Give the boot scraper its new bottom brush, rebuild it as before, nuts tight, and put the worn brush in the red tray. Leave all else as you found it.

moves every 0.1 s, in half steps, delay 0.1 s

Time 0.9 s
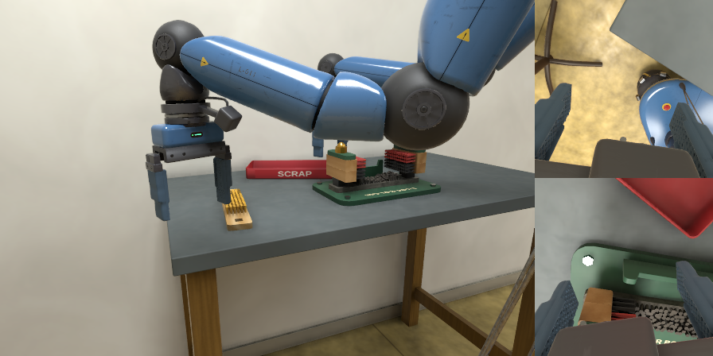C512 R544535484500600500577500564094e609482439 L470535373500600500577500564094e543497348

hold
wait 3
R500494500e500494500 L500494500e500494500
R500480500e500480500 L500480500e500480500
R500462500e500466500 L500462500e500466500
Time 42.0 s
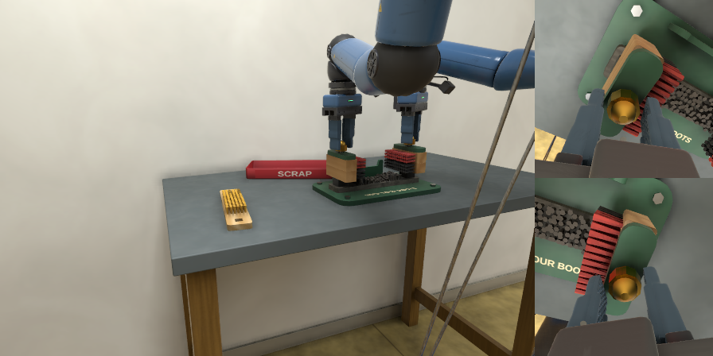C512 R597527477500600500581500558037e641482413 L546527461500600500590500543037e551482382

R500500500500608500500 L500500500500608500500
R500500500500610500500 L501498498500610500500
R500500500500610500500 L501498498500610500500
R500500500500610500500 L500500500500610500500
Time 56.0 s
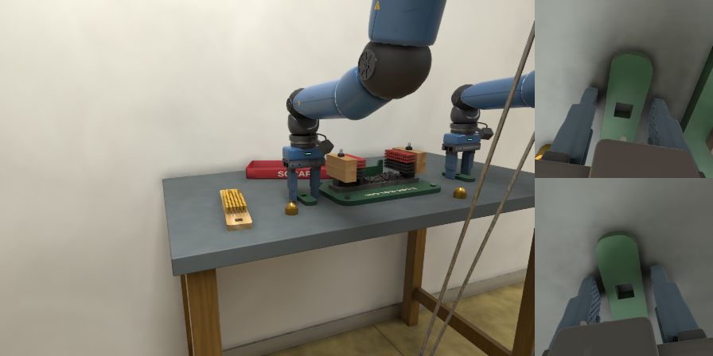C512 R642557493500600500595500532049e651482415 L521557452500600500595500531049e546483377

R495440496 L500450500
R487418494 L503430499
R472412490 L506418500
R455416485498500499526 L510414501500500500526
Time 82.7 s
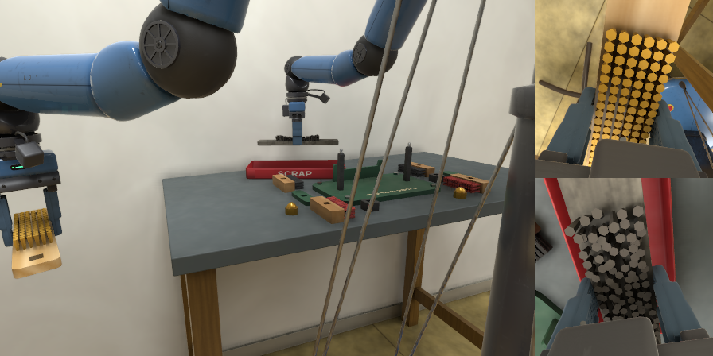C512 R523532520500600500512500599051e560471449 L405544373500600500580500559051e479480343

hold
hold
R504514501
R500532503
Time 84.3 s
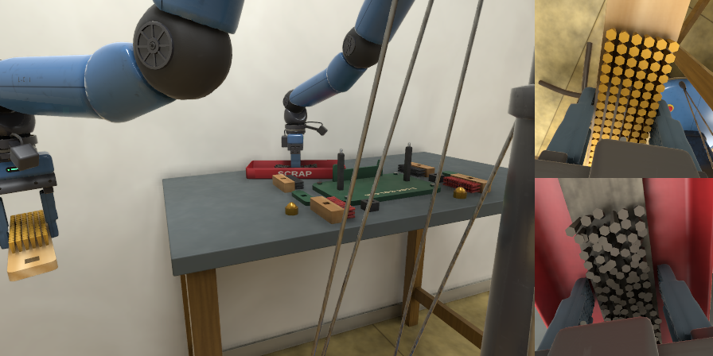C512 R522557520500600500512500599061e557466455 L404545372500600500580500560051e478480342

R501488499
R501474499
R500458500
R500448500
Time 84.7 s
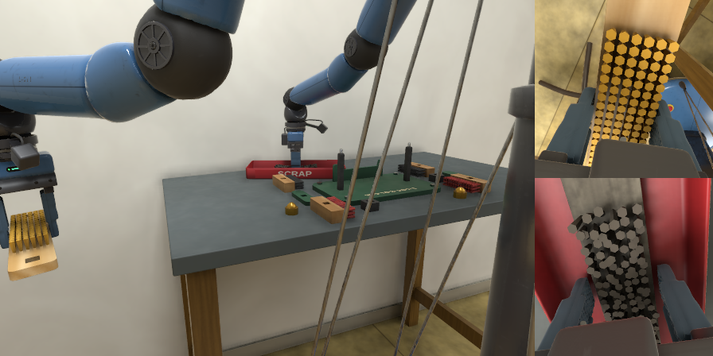C512 R522553520500600500512500599061e558468453 L404545372500600500580500560051e478480342

R500454500
R501470499
R501484499
hold
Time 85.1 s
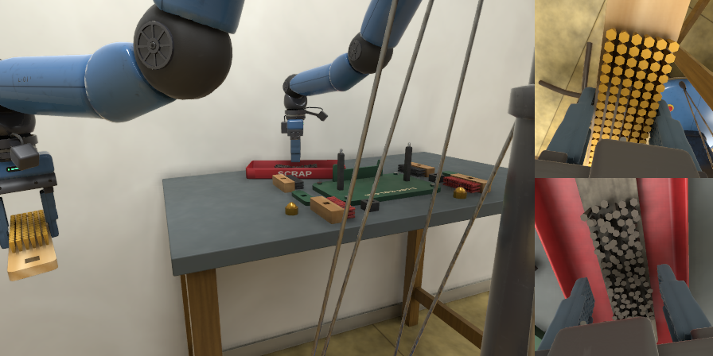C512 R522544520500600500512500599061e559470451 L404545372500600500580500560051e478480342

hold
hold
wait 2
R499500501
hold
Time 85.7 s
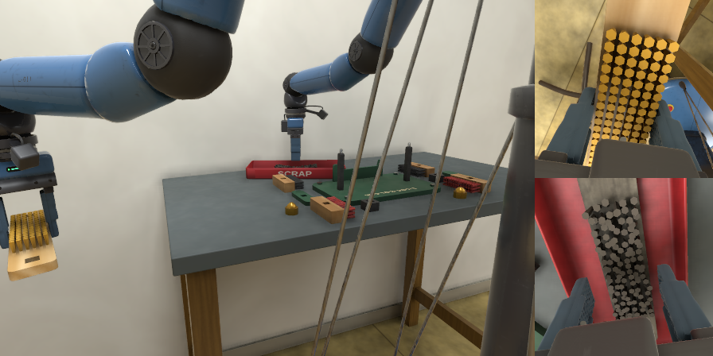C512 R522544520500600500512500599061e559470451 L404545372500600500580500560051e478480342

hold
hold
R500498500 B499499498
B496493490
B491484478
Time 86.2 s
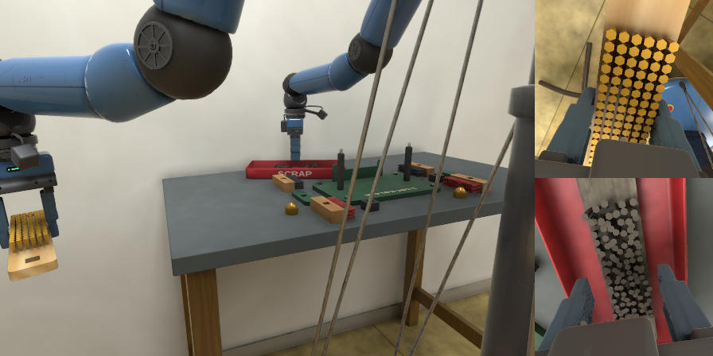C512 R522544520500600500512500599061e559470451 L405545372500600500580500559051e479480343

R504500501 B486475467
B481469458
B478464450
B476461445
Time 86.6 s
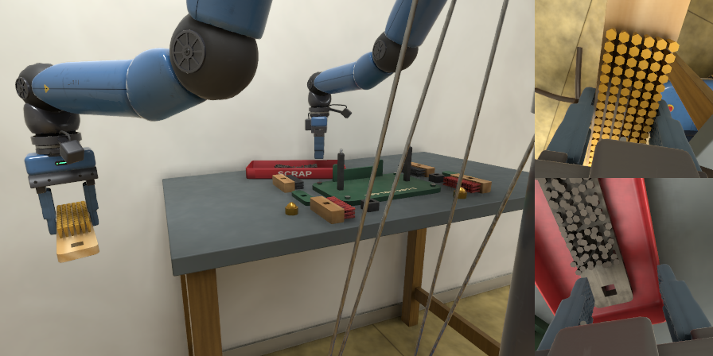C512 R554544526500600500523500597061e588470453 L420545393501600500587499550051e493480357

B475459443
B474460444
B475462446
B478466450
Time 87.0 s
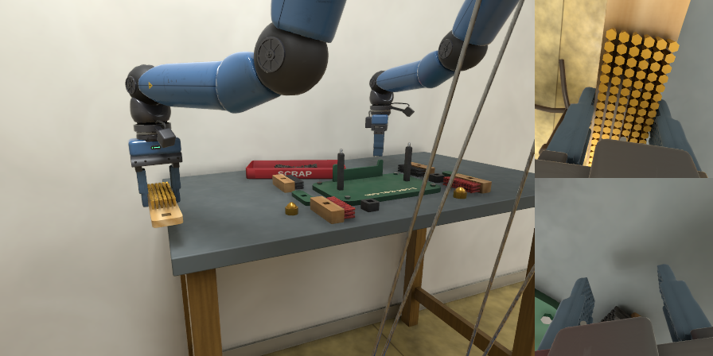C512 R605544528500600500540500592061e625470450 L451545420500600500594500534051e516480371

B482470456
B486476465
B490482476
B495491487
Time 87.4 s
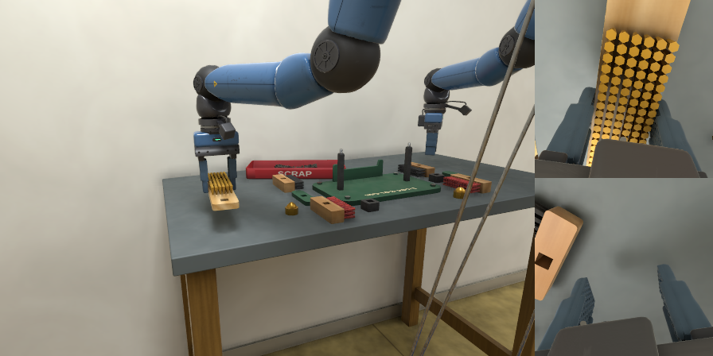C512 R641544523499600500551500586061e648470445 L475544435500600500598500522051e531480379

R494498500
hold
hold
hold
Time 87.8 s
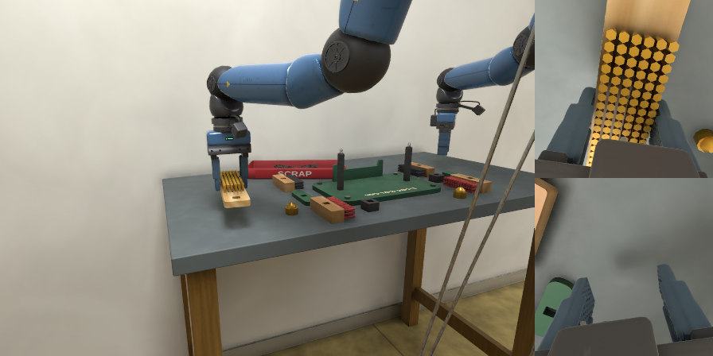C512 R644544523500600500552500585061e649470444 L476545437500600500598500521051e531480379

hold
hold
R501486498501504503500 L504482499500504500500 B500500500
R494474494503508503485 L504466501500510500500
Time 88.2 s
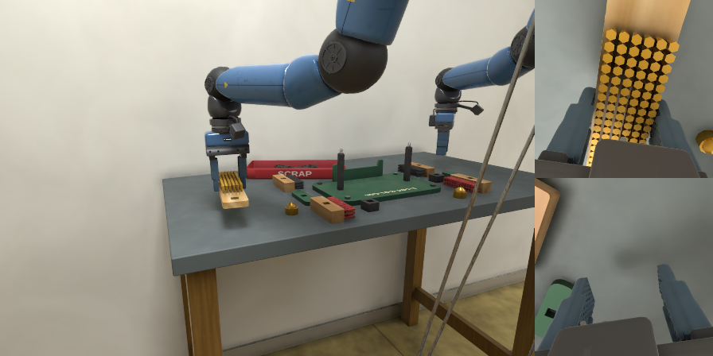C512 R644544523500600500552500585061e650470444 L477544437500600500598500520051e531480379

R480472472504518506500 L513452505500520500500
R467476450507526511500 L526444509500530500500
R460484433511530512500 L544446513500534500500
R455494423511532512500 L560454517500534500500
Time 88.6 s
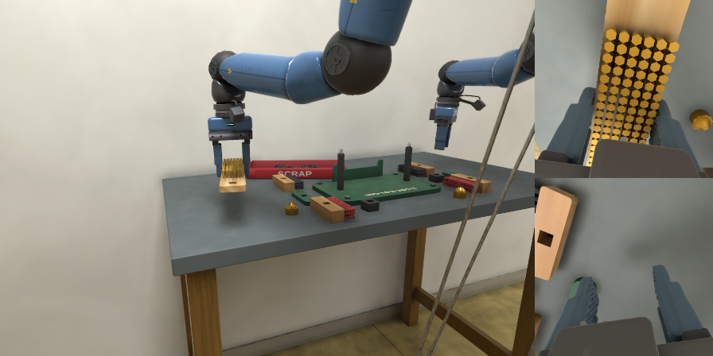C512 R639538516494600506565499576046e649478430 L480534439500600500600500503051e534481378

R452502419511534512500 L571464521500536500500
R453504422512534513500 L576472525501536498500
R456510427513532511500 L579478528499536497500
R457516434514532509500 L583484529498536499500
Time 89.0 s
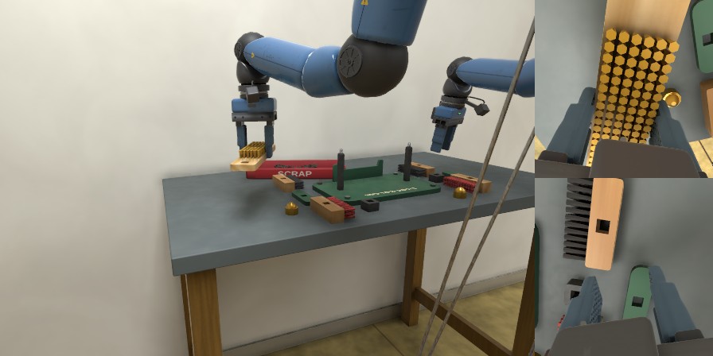C512 R629538499488598518582500557046e650484407 L496526444500600500597500476051e539482377

R466526446514532509500 L587488531500536500500
R475534457512530508500 L591490532501536498500
R486534474509522505500 L595492531501536498500
R495530490508514503500 L597496532500536500500
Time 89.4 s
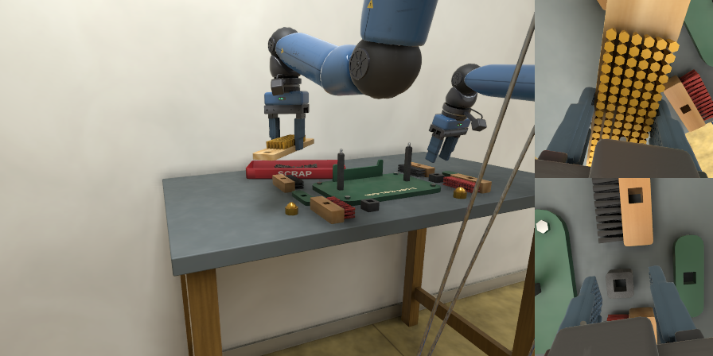C512 R622544487489595530593500537046e653485393 L516524450500600500586500449051e544483378

R499518497504508501500 L598500535500536500500
L598500535501534498500
R500500500 L598498535501534498500
L598498535501536498500
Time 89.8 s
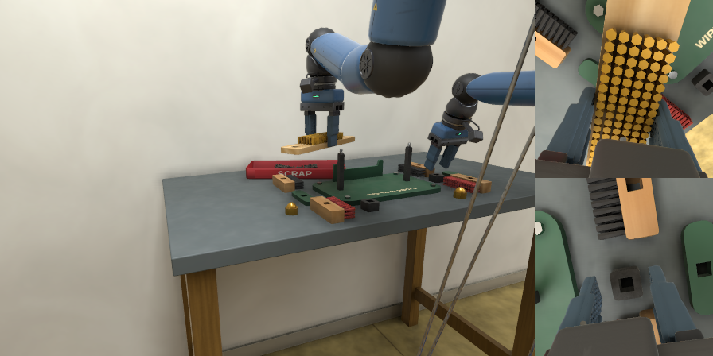C512 R621547487489594533595500532046e653485392 L535524457500600499572500430051e548482380

L599498533501536498500
L599498533500534500500
L596498534500534500500
L587500531501532498500
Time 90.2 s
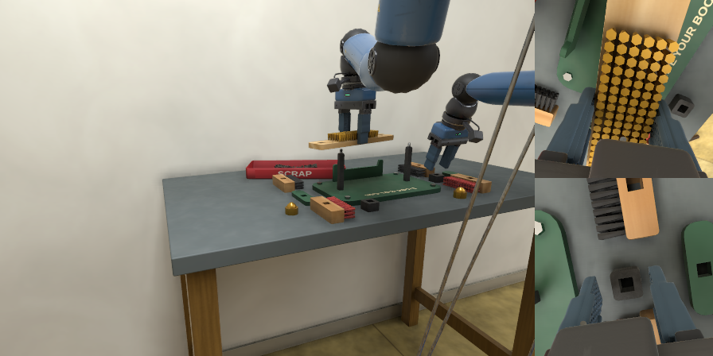C512 R621547487489594532595500532046e653485392 L560524465499600499547500412051e554480388

L560506521501526498500
L533510509501516498500
L513506505
L502500501500502500500
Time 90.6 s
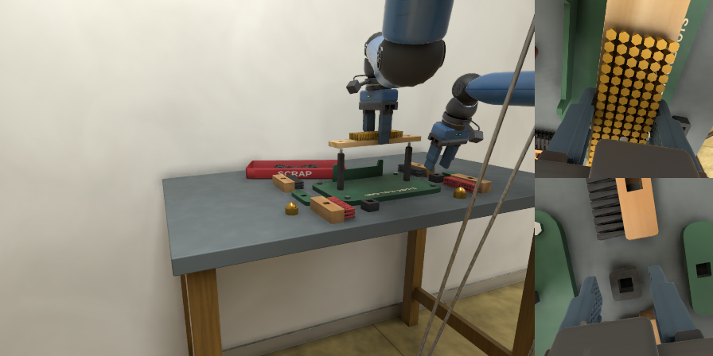C512 R621548487489594532595500532046e653485392 L571525469500600499532499405051e557478392

hold
R500500500
hold
hold
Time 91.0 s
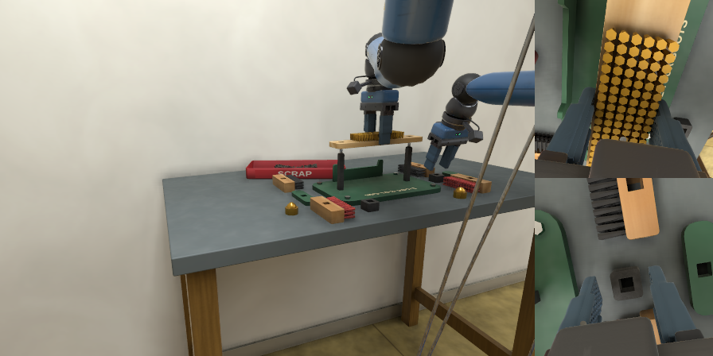C512 R621548487489594532595500532046e653485393 L571525469500600499532499405051e557478392

L500500500
hold
R503500499
hold
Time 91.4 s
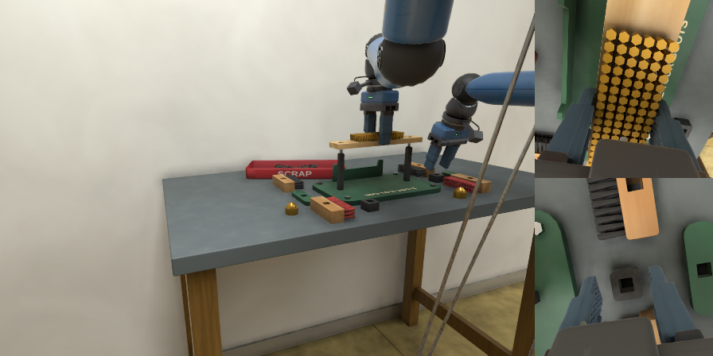C512 R622548487489594532595500532046e653485392 L571526469500600499532499405051e557478392

hold
hold
L498510499
L498520499
L501524498
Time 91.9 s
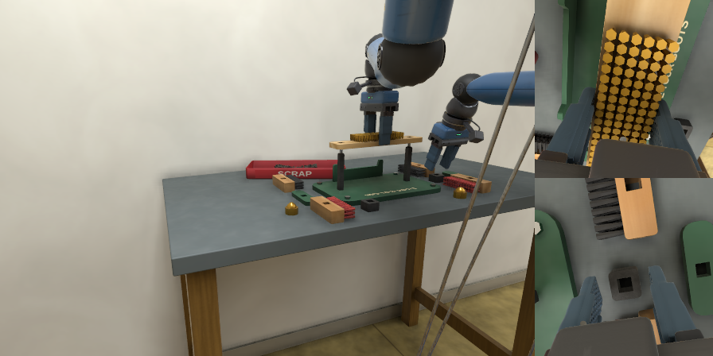C512 R622548487489594532595500532046e653485392 L571527469500600499532499405051e557478392

L501522498
L500512500
L500504500
hold
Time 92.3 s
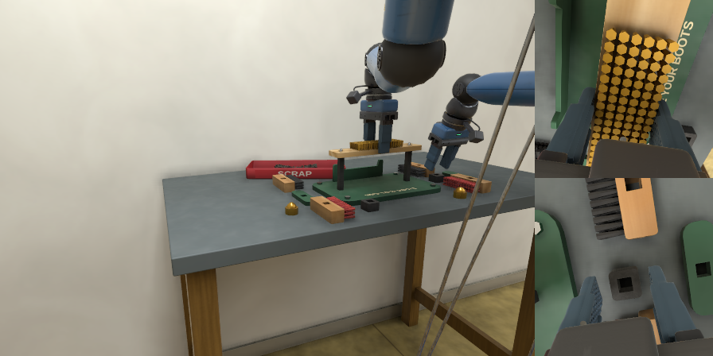C512 R622548487489594532595500532046e653485392 L571531469500600499532499405051e557479391

hold
L500510500
L500526500
L500548500
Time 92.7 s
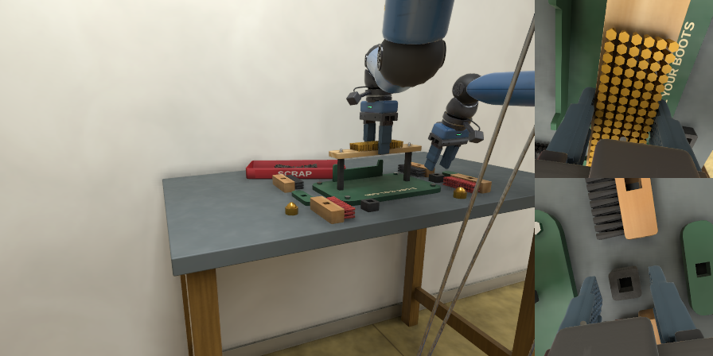C512 R622548487489594532595500532046e653485392 L571533469500600499532499405051e557479391

L500566500
L500572500
L500568500
L501550498
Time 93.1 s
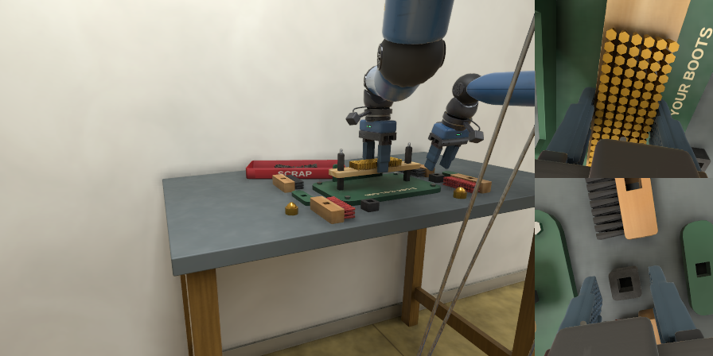C512 R622548487489594532595500532046e653485392 L571548469500600499532499405051e557478392

L501530498502500501516
L500512500
hold
hold
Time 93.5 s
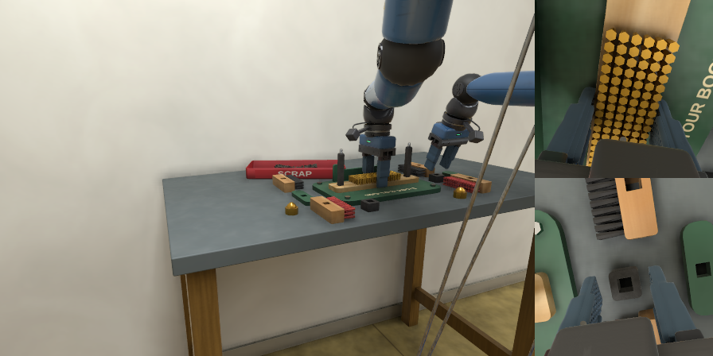C512 R622548487489594532595500532046e653485392 L571554469500600500532500405060e557478393

hold
hold
hold
hold
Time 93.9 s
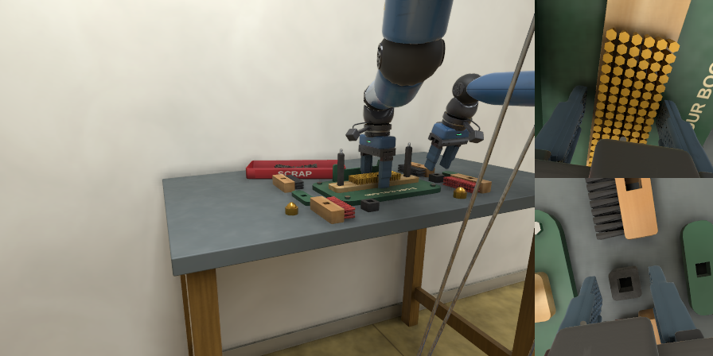C512 R622548487489594532595500532046e653485392 L571554469500600500532500405067e557478392

L501482498
L500466500
L500462500501498498500
L500464500501494498500
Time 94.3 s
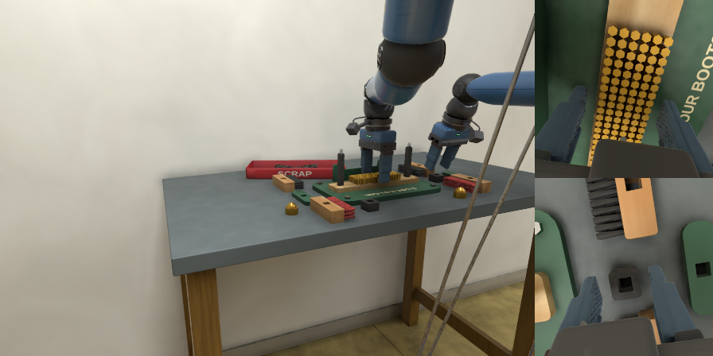C512 R622548487489594532595500532046e653485392 L571548469500600500532500405067e557479391

L500462500501486498500
L503460499502476494500
L498462493503468492500
L495468483503464492479
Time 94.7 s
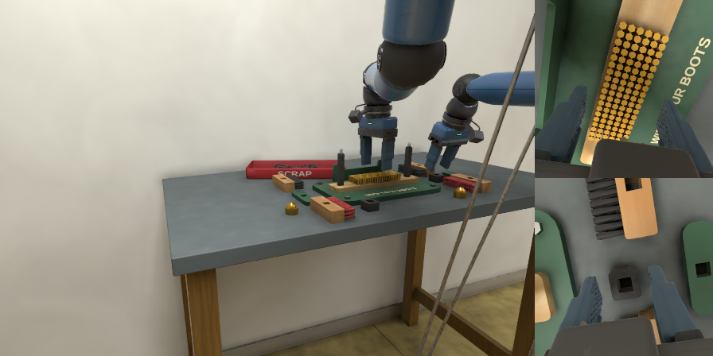C512 R622548487489594532595500532046e653485392 L571540469504600502548500412067e556480388

L492476474505464493500
L489486466505464493500
L484492461504464495500
L483496458504464495500
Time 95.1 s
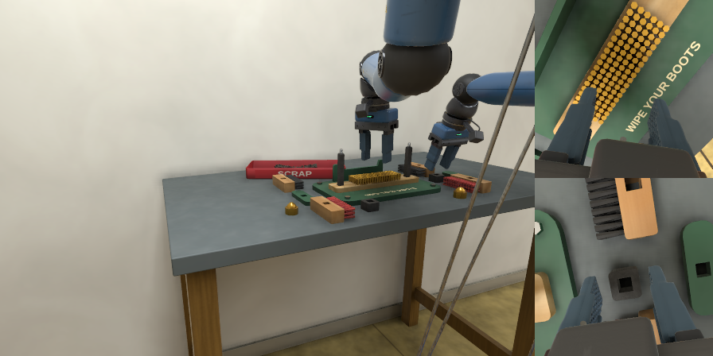C512 R622548487489594532595500532046e653485392 L569536462507599507570500429046e554483378

L484498456506464494500
L482500454506464496500
L482500454506464496500
L482500454508464496500
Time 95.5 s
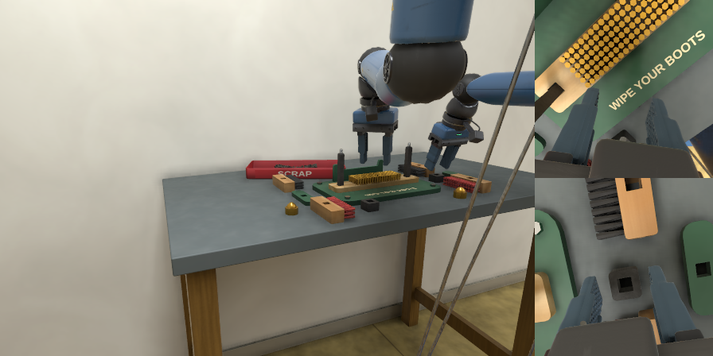C512 R622548487489594532595500532046e653485392 L565536452508599514587500451046e552485364

L482500454508464496500
L481500453507464498500
L480502455507466498500
L483504458507466498500
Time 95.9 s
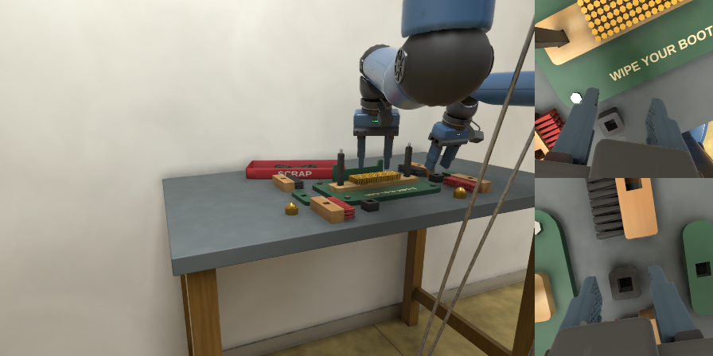C512 R622548487489594532595500532046e653485392 L561536441505597522597500477046e550485349

L484506461509464499500
L483510464508464501500
L485518469508464501500
L488524479508464501500
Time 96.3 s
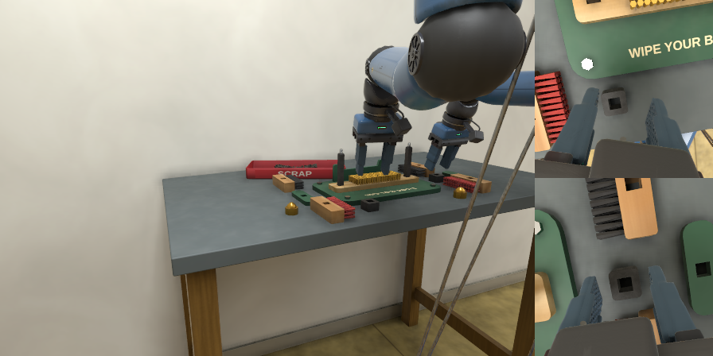C512 R622548487489594532595500532046e653485392 L557538433499596528600500505046e548483337

L491534488508466501500
L495542496508468501500
L498534499506474502500
L498522499502484501500
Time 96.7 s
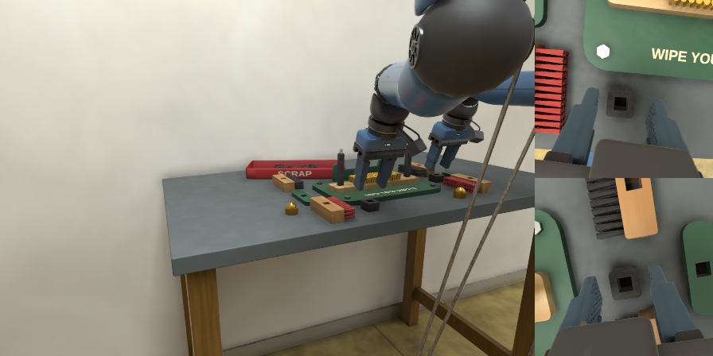C512 R622548487489594532595500532046e653485392 L556546432490594532596500528046e546482335

L500510500500492500500
hold
hold
L500500500
R500502500 L500502500
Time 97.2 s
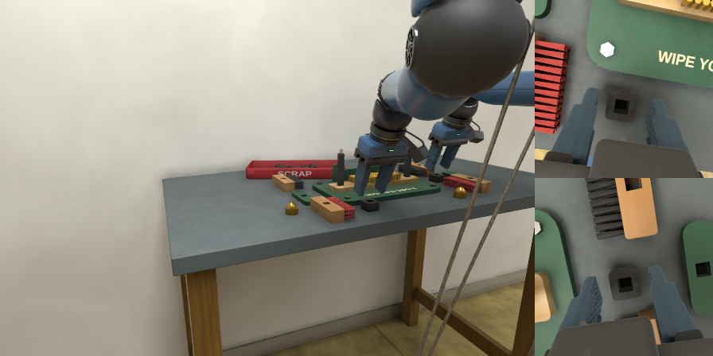C512 R622548487489594532595500532046e653485392 L556547432489594532595500532046e546482335

R498512499 L500514500
R497524501 L500526500
R499530502 L500530500
R500528500 L500528500
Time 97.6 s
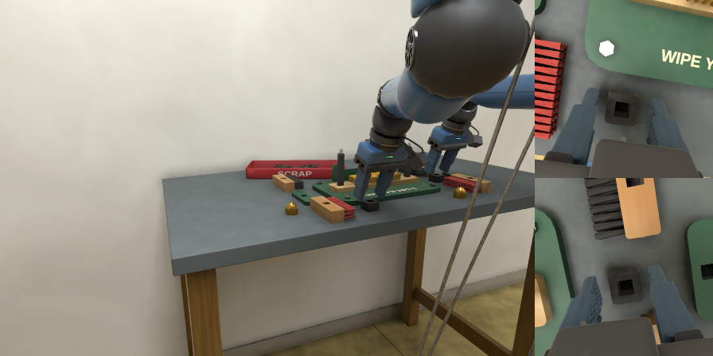C512 R621552487489594532595500532046e653485393 L556552432489594532595500532046e546482336

R500516500 L500518500
hold
hold
R498500499500500500473 L501500498500500500473
hold
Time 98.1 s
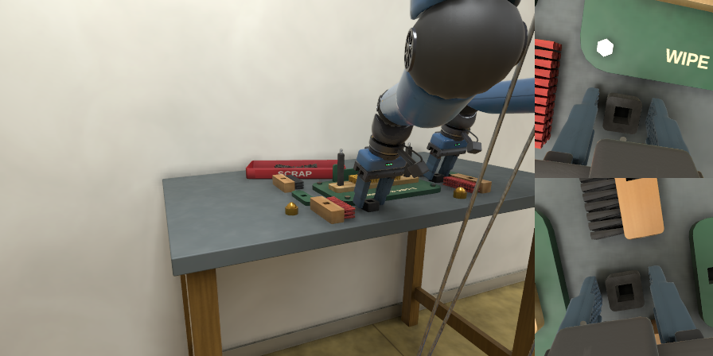C512 R621554487489594532595500532046e653485393 L556555432489594532595500532046e546482337

hold
hold
hold
hold
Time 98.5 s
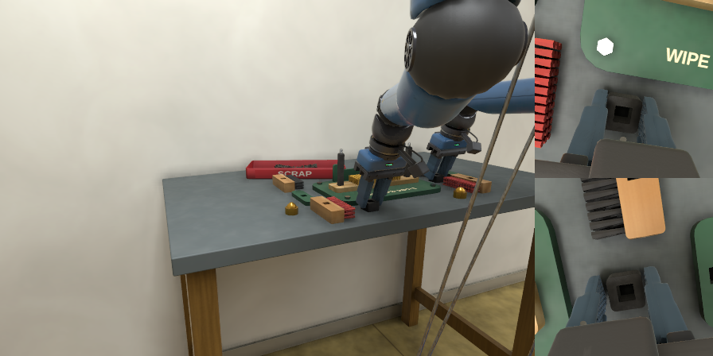C512 R621555487489594532595500532031e653485394 L556555432489594532595500532031e546482337

hold
hold
R500484500 L500482500
R500464500 L499460502
R496438499 L497432508
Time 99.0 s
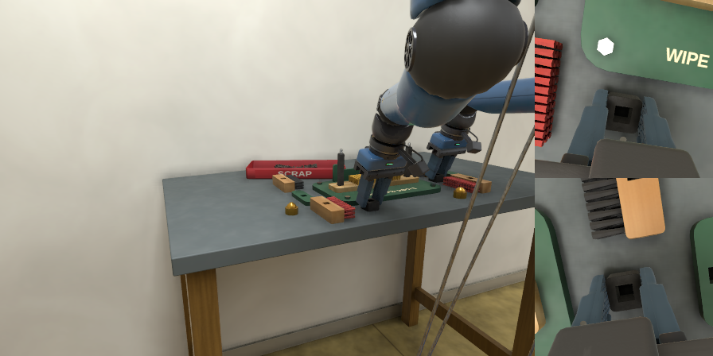C512 R621552487489594532595500532031e653485393 L556552432489594532595500532031e546482336

R491416495 L495410515
R481406493 L489402530
R470410489 L484408545
R452420485 L477424566500500500500
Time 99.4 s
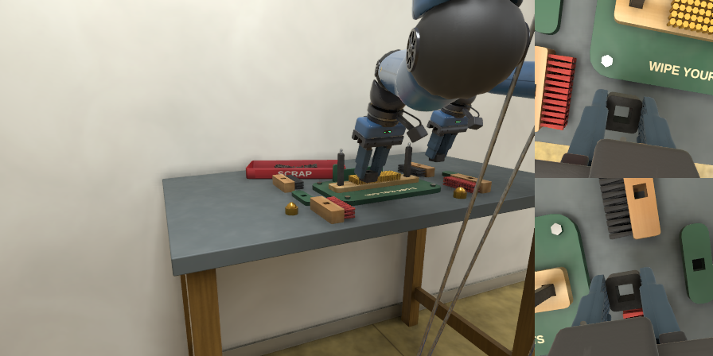C512 R618534486489594533595500532031e653485393 L554533437489594532595500532031e548483341

R435434481 L473442582
R421456478 L468462591
R417478477 L469480589
R436498482 L477498564
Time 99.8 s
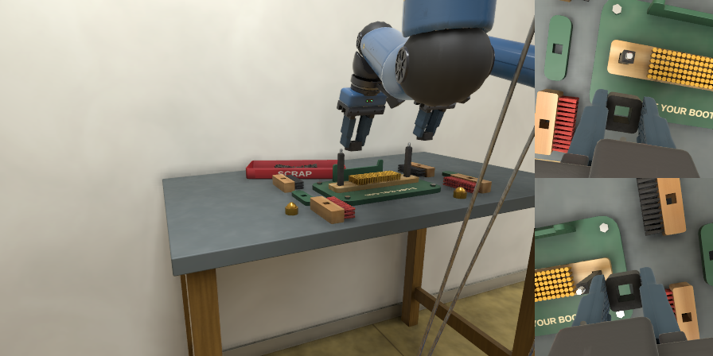C512 R603522481490594532595499532031e651485397 L548522455490594532595500531031e551485361

R464508487 L487508536
R486506493 L495506513
hold
hold
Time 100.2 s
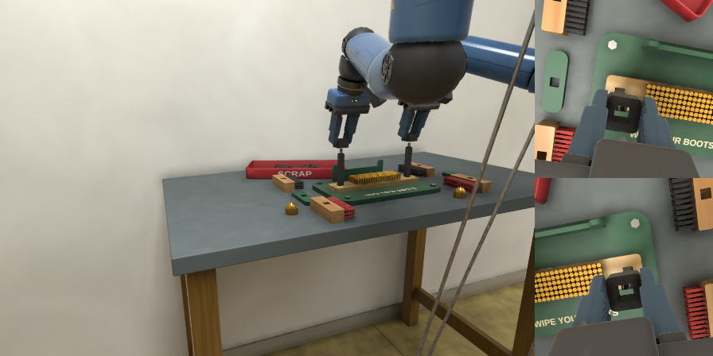C512 R596523479489594532595500532031e650485398 L545523462490594532595500531031e551485365

hold
R500512500 L500512500
R500524500 L500522500
R500526500 L500526500
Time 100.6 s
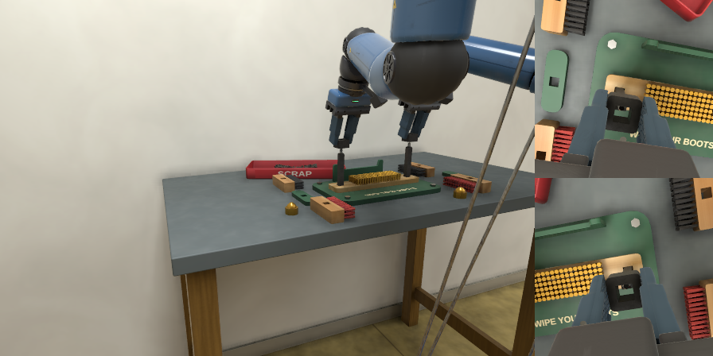C512 R596524479489594532595500532031e650485398 L545524462489594532595500531031e551485365

R501522498 L503524499
R501514498 L501514498
hold
hold
